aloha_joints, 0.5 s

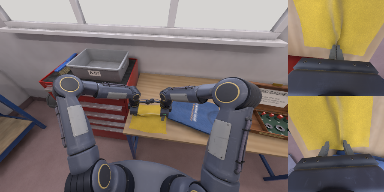R joints -13 47 8 95 -33 50 -47, 478 -63 828, 0 0 -100, 100 0 0, 46. L joints 17 50 38 100 -59 60 -36, 474 133 816, 0 0 -100, -100 -3 0, 2. Torso joints 467. Base. Head 8 47. Camera 52 12 1481, 67 9 -73, 14 -99 0
[0.294, 0.867, 0.659, 1.750, -1.028, 1.041, -0.626, 0.02, -0.231, 0.825, 0.139, 1.658, -0.582, 0.874, -0.812, 0.42, 0.467, 0.000, 0.000, 0.000, 0.140, 0.819]

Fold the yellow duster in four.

[0.294, 0.868, 0.659, 1.749, -1.028, 1.041, -0.626, 0.00, -0.230, 0.854, 0.124, 1.672, -0.604, 0.826, -0.799, 0.05, 0.467, 0.000, 0.000, 0.000, 0.141, 0.819]
